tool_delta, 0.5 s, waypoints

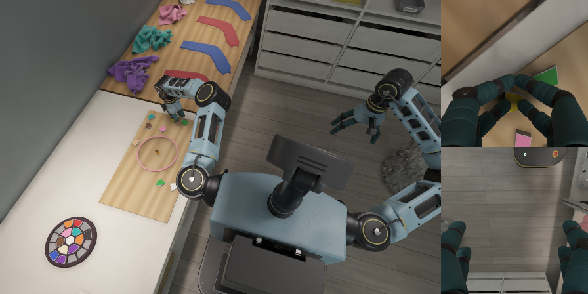R 466 700 475, 0 100 0, -96 0 28, 112, tips 19 -66 131, 19 66 131, -19 66 131, -19 -66 131. L -190 980 742, 9 99 6, 59 0 -81, 0, tips 19 7 129, 19 -6 128, -19 -12 130, -19 12 130. Base. Camera 1791, 2 86 50, 100 -2 0

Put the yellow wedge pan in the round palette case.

R500500500500500500500 L491503471500500499500t500494497i500510495m500516493r500484493 B500500500
